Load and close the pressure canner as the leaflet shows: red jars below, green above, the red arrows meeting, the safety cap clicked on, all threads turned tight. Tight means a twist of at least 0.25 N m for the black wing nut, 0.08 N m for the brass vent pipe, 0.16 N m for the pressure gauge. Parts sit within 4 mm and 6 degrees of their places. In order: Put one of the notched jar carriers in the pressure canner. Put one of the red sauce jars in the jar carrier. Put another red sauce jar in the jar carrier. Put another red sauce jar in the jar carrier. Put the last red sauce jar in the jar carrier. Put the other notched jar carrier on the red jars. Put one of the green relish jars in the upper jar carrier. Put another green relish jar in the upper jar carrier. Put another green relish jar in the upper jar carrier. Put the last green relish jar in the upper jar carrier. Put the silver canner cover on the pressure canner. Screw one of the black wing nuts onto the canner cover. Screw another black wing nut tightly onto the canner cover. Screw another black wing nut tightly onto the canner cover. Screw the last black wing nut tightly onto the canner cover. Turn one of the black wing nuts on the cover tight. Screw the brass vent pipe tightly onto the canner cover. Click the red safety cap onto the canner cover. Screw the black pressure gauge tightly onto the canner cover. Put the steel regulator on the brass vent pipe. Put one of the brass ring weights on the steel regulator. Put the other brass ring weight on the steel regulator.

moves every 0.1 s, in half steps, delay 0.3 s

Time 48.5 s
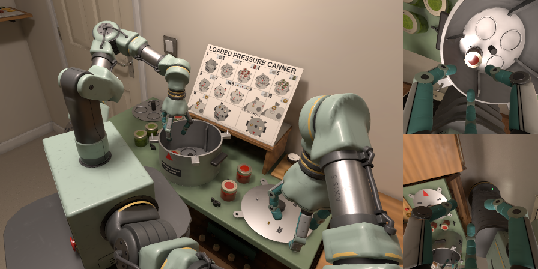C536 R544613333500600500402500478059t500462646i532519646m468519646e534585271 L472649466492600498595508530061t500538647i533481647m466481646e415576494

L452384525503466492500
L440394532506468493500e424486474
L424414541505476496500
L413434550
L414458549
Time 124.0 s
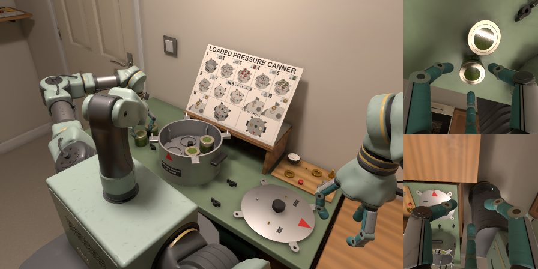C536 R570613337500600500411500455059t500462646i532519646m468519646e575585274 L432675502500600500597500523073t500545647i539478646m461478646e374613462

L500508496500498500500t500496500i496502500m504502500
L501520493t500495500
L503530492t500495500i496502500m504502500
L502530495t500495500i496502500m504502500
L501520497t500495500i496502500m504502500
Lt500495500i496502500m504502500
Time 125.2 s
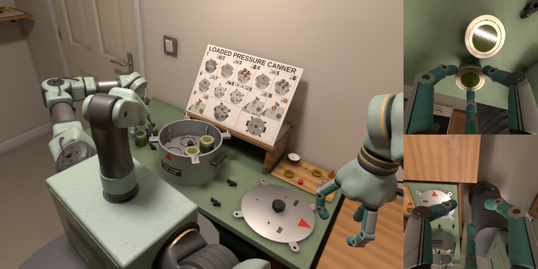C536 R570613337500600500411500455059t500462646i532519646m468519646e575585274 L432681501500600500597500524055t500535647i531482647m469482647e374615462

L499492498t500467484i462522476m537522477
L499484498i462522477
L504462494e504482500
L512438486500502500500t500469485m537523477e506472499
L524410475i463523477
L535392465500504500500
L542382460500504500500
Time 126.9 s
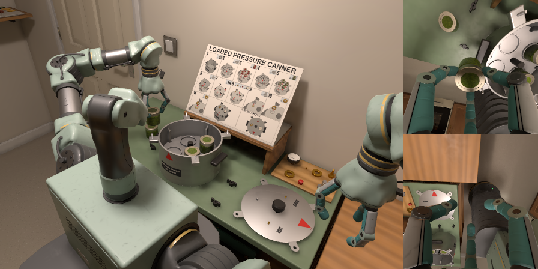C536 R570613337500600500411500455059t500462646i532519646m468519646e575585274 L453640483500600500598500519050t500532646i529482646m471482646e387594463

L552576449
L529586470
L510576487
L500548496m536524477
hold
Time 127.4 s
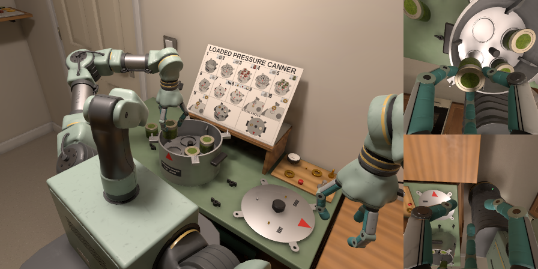C536 R570613336500600500411500455059t500462646i532519646m468519646e575585274 L471646466499600500599501516050t500532646i529482646m471482646e401593467

hold
hold
hold
hold
L499508498
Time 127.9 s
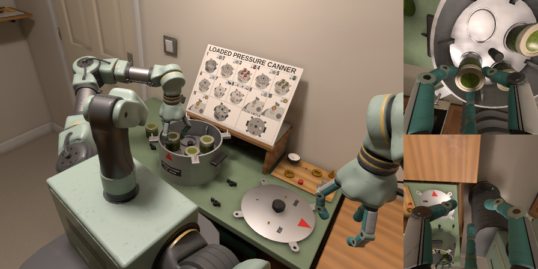C536 R570613336500600500411500455059t500462646i532519646m468519646e575585274 L472657465500600499599500516050t500532646i529482646m471483646e402598469

L501522497
L501530497
L499530498502500499500
L499520498
hold
hold
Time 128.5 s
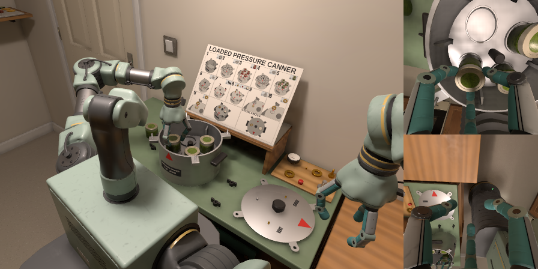C536 R570613336500600500411500455059t500462646i532519646m468519646e575585274 L473660465500600499599500516050t500532646i529482646m471483646e402600470

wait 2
L497498499t500484494i480513491m520513491
Lt500499500i499500500m501500500
L500496500t500501500i501499500m499499500
L501492502t500502500i502499500m498499500
L500478500t500503500i502499500m498499500
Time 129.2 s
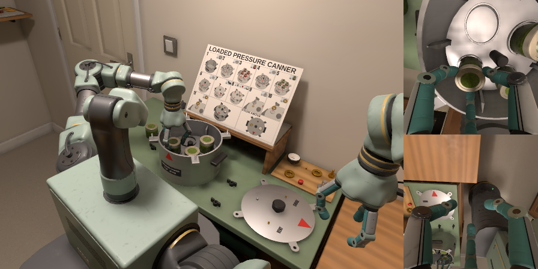C536 R570613336500600500411500455059t500462646i532519646m468519646e575585274 L473663465500600500599500516050t500532646i529482646m471482646e402601470

L500460500t500507500i505497500m495498500
L499442498i504498500m495498500
L495434504i503499500
L478442531
L459454563i501500500
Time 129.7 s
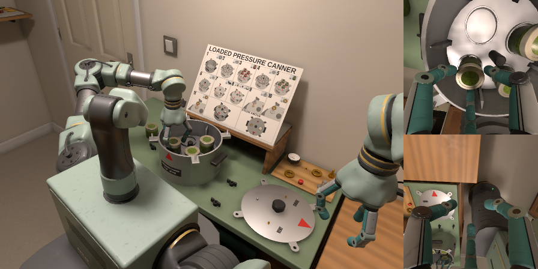C536 R570613337500600500411500455059t500462646i532519646m468519646e575585274 L473660465500600500599500516060t500538646i533480646m467480646e402600470

L441474592
L432486607t500501500e458500488
L428496613
L428502613
L430512610
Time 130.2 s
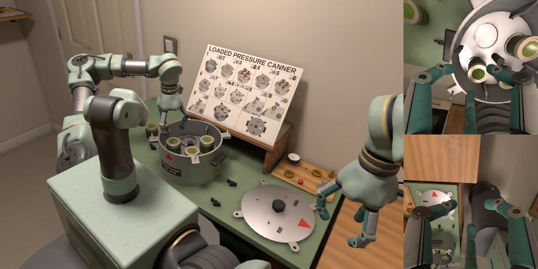C536 R570613336500600500411500455059t500462646i532519646m468519646e575585274 L468649474501600500599500516067t500541646i536479646m464479646e398596468

L431522610
L433538604
L436554601
L445576586
L454592572
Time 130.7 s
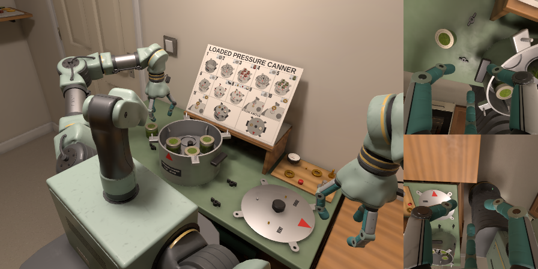C536 R570613336500600500411500455059t500462646i532519646m468519646e575585274 L454651498501600499599499516068t500542646i536479646m464479646e391598466

L469594546
L482584525
L491554510
L496526502
hold
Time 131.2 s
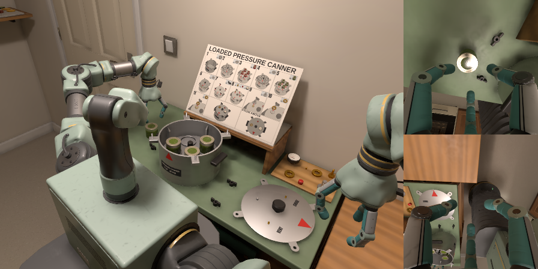C536 R570613337500600500411500455059t500462646i532519646m468519646e575585274 L443667516500600499599500516068t500542646i536479646m464479646e391606468

hold
hold
hold
L501522497t500496500i496502500m504502500
L501542497501498502500
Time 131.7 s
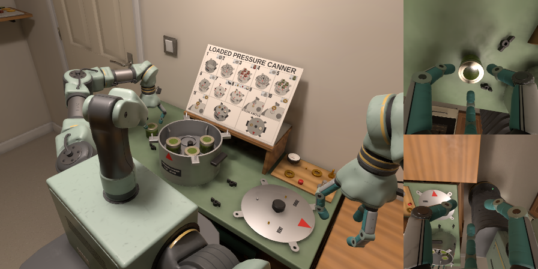C536 R570613336500600500411500455059t500462646i532519646m468519646e575585274 L442674517500600500599500516068t500542646i536479646m464479646e390610469

L498542496t500496500i496502500m504502500
Lt500496500i496502500m504502500
Lt500496500i496502500m504502500
Lt500496500i496502500m504502500
Lt500501500i501500500m504502500
Lt500489497i486508495m514508495
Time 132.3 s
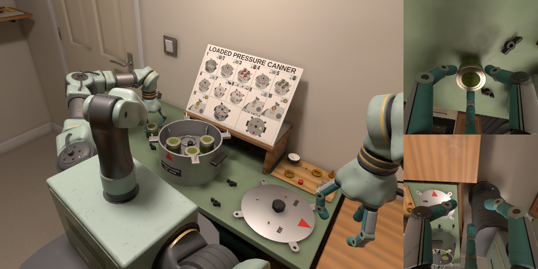C536 R570613337500600500411500455059t500462646i532519646m468519646e575585274 L442681517499600500599501517058t500537646i532482646m468481646e391612469

Lt500476491i471517486m527517486
L501496497t500467485i461522476m537522477
L501492497i463522477
L501484497t500469486
L506462493500496500500
L512436488500490500500
L527410478500482500500
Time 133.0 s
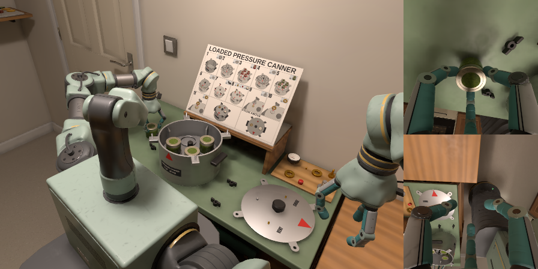C536 R570613337500600500411500455059t500462646i532519646m468519646e575585274 L442681517500600500599500517050t500534646i528483646m472483646e391612469

L537390469500476500500
L545380463500474500500e525438494
L548378460500474500500
L552382458500474500500
L557388454500474500500
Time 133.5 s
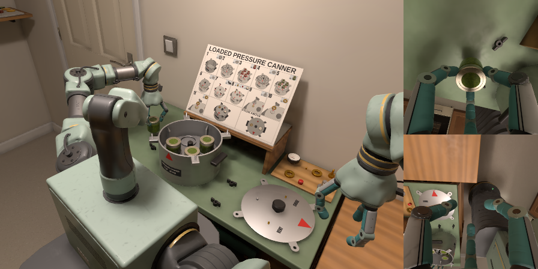C536 R570613337500600500411500455059t500462646i532519646m468519646e575585274 L446668515500600500597500525050t500534646i528483646m472483646e392607469

L568406445500474500500
L581426435500474500500
L595454427500476500500
L602476422500476500500
L603498419500474500500
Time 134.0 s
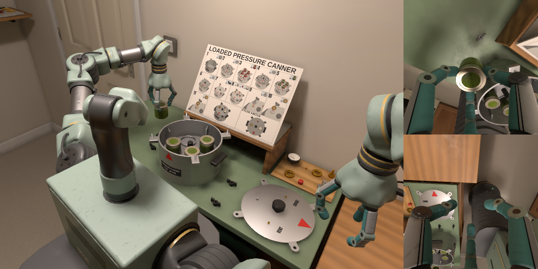C536 R570613337500600500411500455059t500462646i532519646m468519646e575585274 L457644506500600500590500543050t500534646i528483646m472483646e399594467

L598516424500474500500
L580548438499480498500m535523478
L558578453
L531586471
L512576486
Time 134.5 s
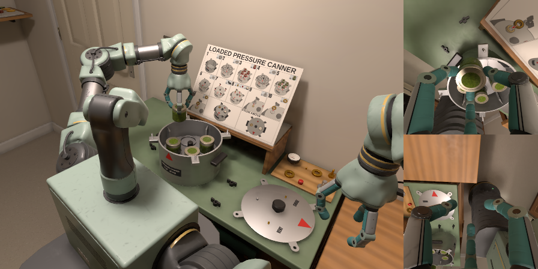C536 R570613336500600500411500455059t500462646i532519646m468519646e575585274 L478640490499600501581500559050t500534646i528483646m472483646e412590468

L500546496
hold
hold
hold
hold
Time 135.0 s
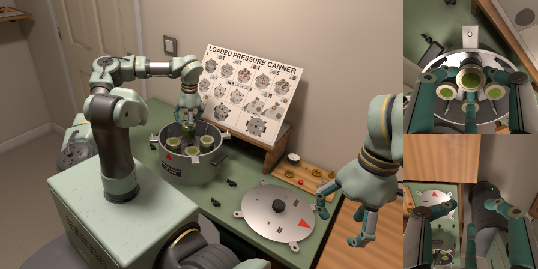C536 R570613337500600500411500455059t500462646i532519646m468519646e575585274 L486656484500600500578500563050t500534646i528483646m472483646e417598472

hold
L498506501
L497516499
L497522499
L497522499
L497520499
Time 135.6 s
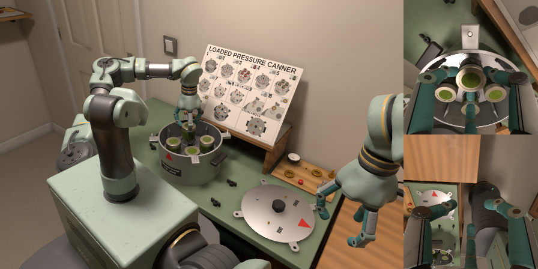C536 R570613336500600500411500455059t500462646i532519646m468519646e575585274 L486657484500600500578500563050t500534646i528483646m472483646e417599472

L497518499
L497512499
hold
hold
hold
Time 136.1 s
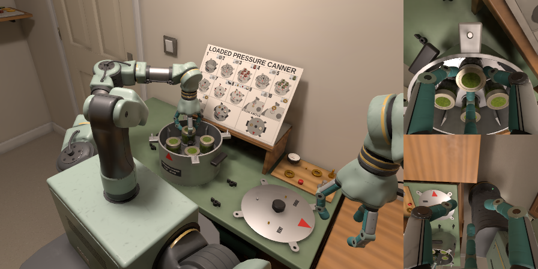C536 R570613336500600500411500455059t500462646i532519646m468519646e575585274 L486662484500600500578500563050t500534646i528483646m472483646e416602473

hold
hold
L497498497
hold
hold
L497498499
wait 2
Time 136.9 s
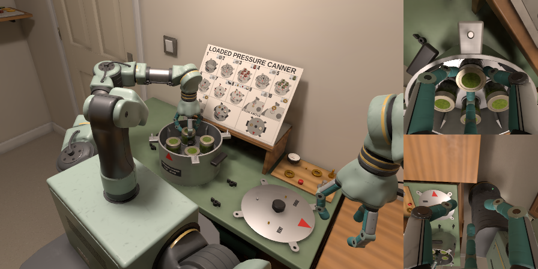C536 R570613336500600500411500455059t500462646i532519646m468519646e575585274 L486663484500600500578500563050t500534646i528483646m471483646e416602473

L497500499t500484495i480512492m520513492
Lt500499500i499500500m501500500
L497498499t500501500i501499500m499499500
L497494499t500502500i502499500m498499500
L497480499t500502500
L500464496
L518456481500498500500
L538458462500494500500t500499500i501499500m499499500
L565464438501492502500t500501500i502499500m498499500
L585470423500490500500i503499500
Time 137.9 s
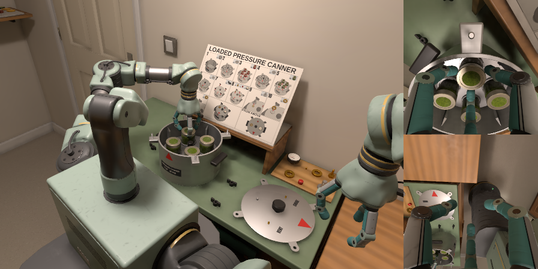C536 R570613337500600500411500455059t500462646i532519646m468519646e575585274 L486661484500600500578500563057t500538646i530482646m469482646e416601472

L595472412500490500500
L598474408500488500500
L597476407500488500500i501500501
L597480407500488500500
L597484407499490498500
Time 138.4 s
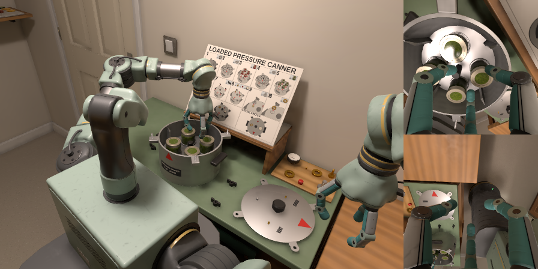C536 R570613336500600500411500455059t500462646i532519646m468519646e575585274 L499653472500600500574500567060t500538646i533481646m467481646e429596471

L598488408499490498500
L598496408499490498500
L598504408499488498500
L597516407499488498500
L594528410499488498500
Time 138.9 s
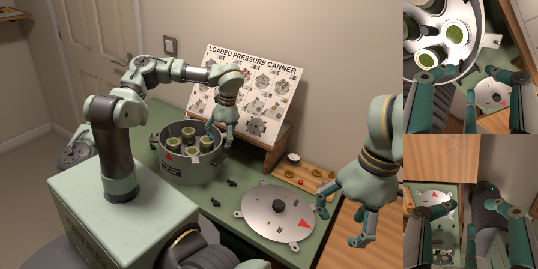C536 R570613336500600500411500455059t500462646i532519646m468519646e575585274 L521650452499600500568500573061t500539646i534481647m467481646e452594465

L591542413499490498500
L589554417502490499500
L586564420502488499500
L582570422501488497500
L580574423499488498500
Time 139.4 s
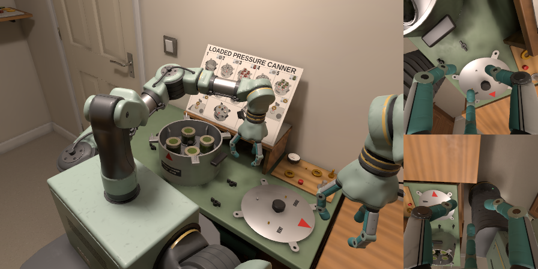C536 R570613336500600500411500455059t500462646i532519646m468519646e575585274 L542654433499600500562501579061t500539646i534481647m467481646e474597453

L577574426499490498500
L567570437499490498500
L551562450
L529540470
hold
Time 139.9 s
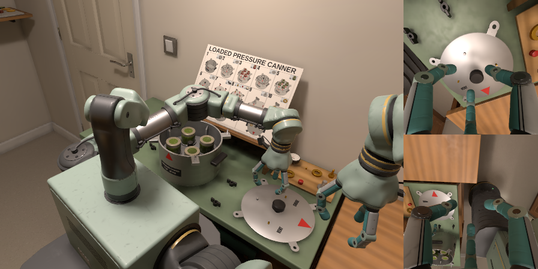C536 R570613336500600500411500455059t500462646i532519646m468519646e575585274 L560669417499600500555500583061t500539646i534481647m467481646e493607438

L501502497
hold
hold
hold
L496512500500498500500t500496501i495503500m503502501
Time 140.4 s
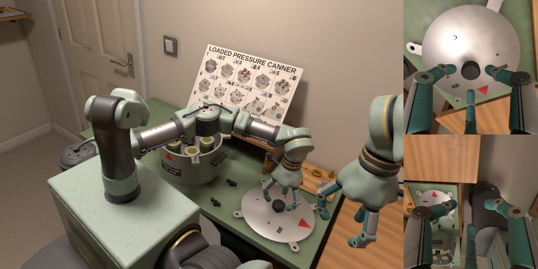C536 R570613336500600500411500455059t500462646i532519646m468519646e575585274 L568678410500600500553500585061t500539646i534481647m467481646e500614430

L494526501
L494540501t500496500i495503499m504502500
L496540500t500495500i495503500m505503500
L496528500t500495500i495502500m505503500
Lt500495500i496502500m504503500
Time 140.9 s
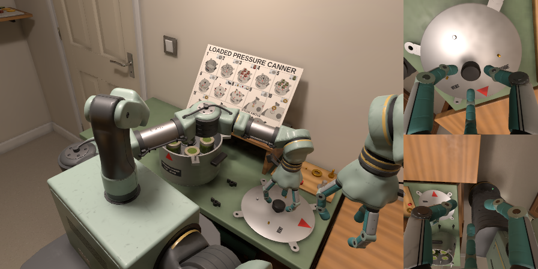C536 R570613336500600500411500455059t500462646i532519646m468519646e575585274 L567680410500600500552500585055t500536647i531483647m469482647e500615431

Lt500495500i495503500m505503500
Lt500499500i496503500m505503500
Li499500500m502501500
Lt500487495i485508493m515508493
Lt500474489i472516483m528516483
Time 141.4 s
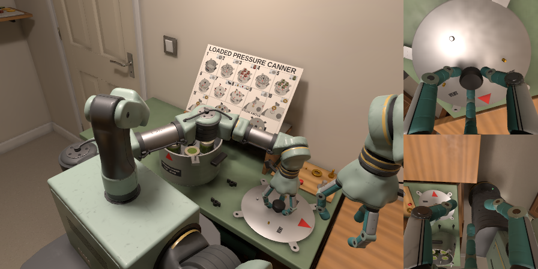C536 R570613336500600500411500455059t500462646i532519646m468519646e575585274 L567685410500600500552500585041t500529647i524486647m475486647e500619431

Lt500467482i463521473m537521473
Lt500468483
L497494499
L497490499m536522474
L497484499502504499500t500470484
L494460501502522499500
L491434504502544499500
L482410510500564500500
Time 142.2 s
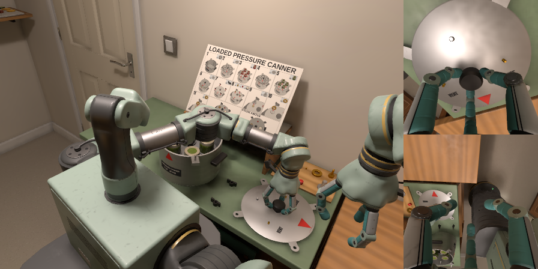C536 R570613336500600500411500455059t500462646i532519646m468519646e575585274 L567686410500600500552500585036t500527646i522487646m478486646e500619431

L473394514500576500500
L462394523500582500500
L454400530500582500500
L446412536500582500500
L442416538500582500500i465522474
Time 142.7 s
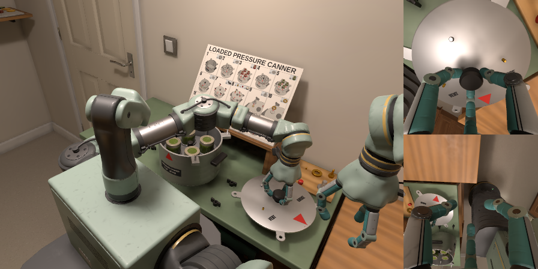C536 R570613336500600500411500455059t500462646i532519646m468519646e575585274 L565672412500600500580500560036t500527646i521487646m477487646e498610432

L440418538500584500500
L440420538500584500500
L438422539500584500500
L436424543500582500500
L429432548500572500500
